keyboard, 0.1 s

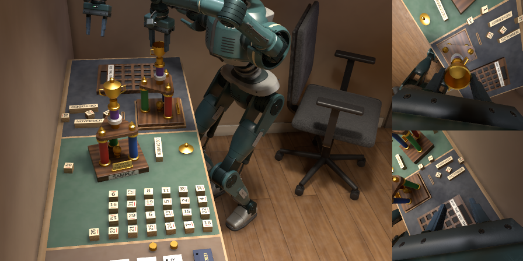R -394 926 1899, -9 88 -46, -98 0 18, 54. L -108 871 1692, 0 100 1, -85 -1 53, 57. Base. Camera 1202, 2 60 80, 100 -4 0

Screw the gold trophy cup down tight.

L> e11 x2
